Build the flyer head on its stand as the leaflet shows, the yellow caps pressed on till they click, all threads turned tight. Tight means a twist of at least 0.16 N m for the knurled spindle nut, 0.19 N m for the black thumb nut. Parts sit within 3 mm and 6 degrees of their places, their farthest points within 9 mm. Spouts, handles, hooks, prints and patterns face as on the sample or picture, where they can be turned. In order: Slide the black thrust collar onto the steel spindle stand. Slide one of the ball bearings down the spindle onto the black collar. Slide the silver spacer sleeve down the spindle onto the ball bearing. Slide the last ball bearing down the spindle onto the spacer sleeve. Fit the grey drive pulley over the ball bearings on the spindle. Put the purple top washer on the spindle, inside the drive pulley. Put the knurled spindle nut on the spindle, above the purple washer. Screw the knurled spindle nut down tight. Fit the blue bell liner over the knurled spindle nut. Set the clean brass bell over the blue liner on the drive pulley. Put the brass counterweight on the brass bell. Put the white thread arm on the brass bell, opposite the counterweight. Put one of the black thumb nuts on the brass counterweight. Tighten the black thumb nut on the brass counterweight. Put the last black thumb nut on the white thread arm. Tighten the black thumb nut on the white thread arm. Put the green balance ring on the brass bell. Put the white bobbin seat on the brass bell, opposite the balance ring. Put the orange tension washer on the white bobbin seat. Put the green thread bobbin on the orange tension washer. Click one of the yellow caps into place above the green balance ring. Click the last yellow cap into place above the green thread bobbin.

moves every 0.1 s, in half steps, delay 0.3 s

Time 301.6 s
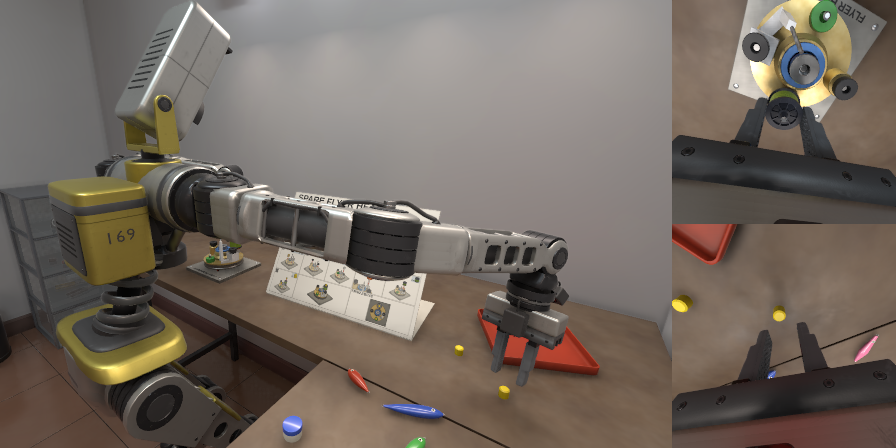C516 R574605370486598488564500423032e515539351 L418597516500600500409500542039e348536534

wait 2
R501510502 L500500500500500500510
R499520504 L500498500500500500507
R499532504 L500490500
R499540504 L500476500
R501534504 L499454503
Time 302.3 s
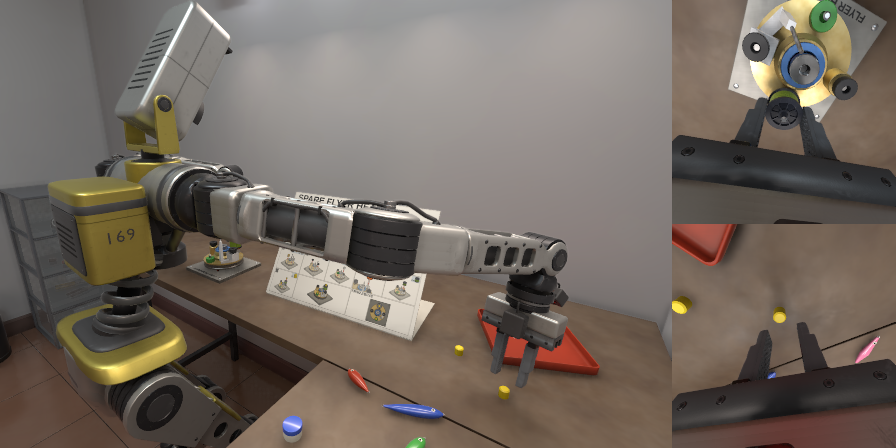C516 R574607371486598488564500423032e515539352 L418597516500600500409500542046e348536534

R501522502500500500469 L491436510
L468444530
R500502500 L444462553
L432482567
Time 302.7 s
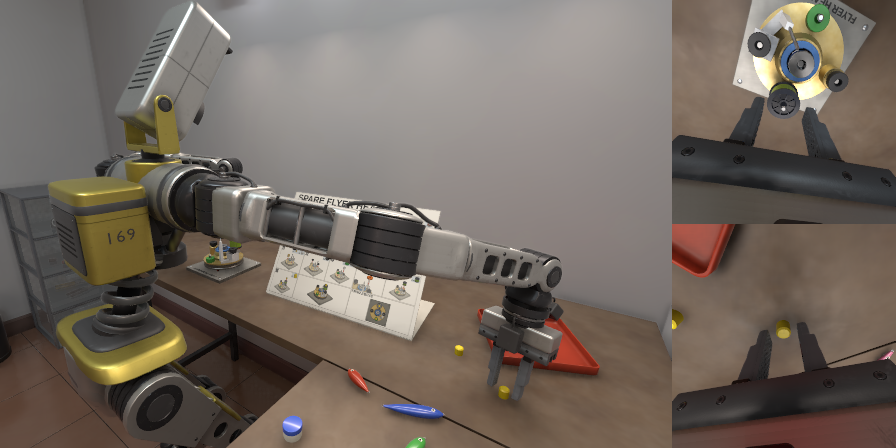C516 R574614371486598488564500423030e517540354 L417588517500600500409500542046e347533533

L427496571
L425500572
L427500571
L427500571
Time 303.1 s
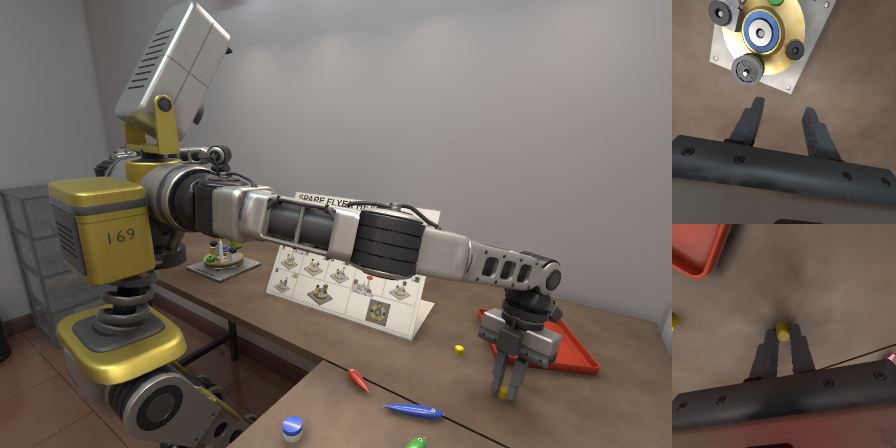C516 R574615371486598488564500423016e517540354 L403583530500600500409500542046e331533527

L427502571
L427500571
L428500573503500501500
L427500571
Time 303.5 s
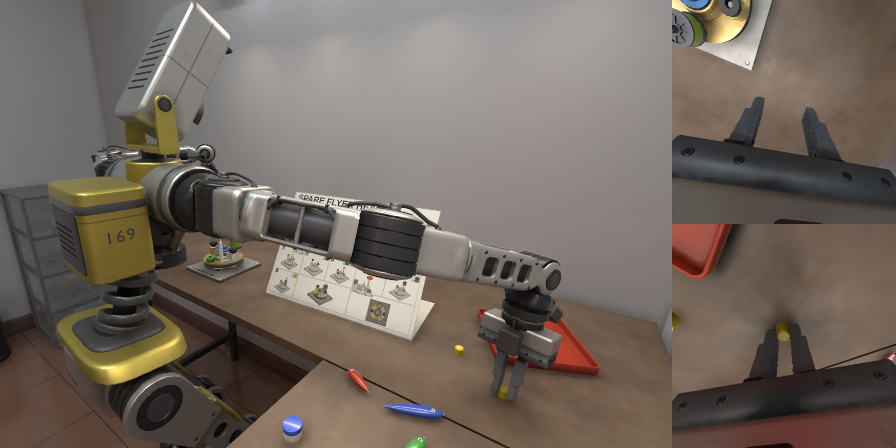C516 R574615371486598488564500423016e517540354 L387583546500600499409500542046e320536520

L427500571
L433500565
L445500555
L460500539
